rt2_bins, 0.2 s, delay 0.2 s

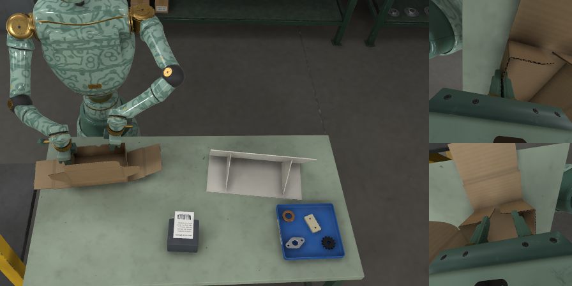R 473 -126 92, -6 0 -100, -100 2 6, 49. L 402 51 56, 0 -22 -98, 100 -1 0, 3. Base. Camera 1564 184 1699, -56 16 -81, 18 98 7

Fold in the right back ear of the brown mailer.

0 126 128 125 128 131 128 157 128 128 128 128 128 128 255 128 128 128
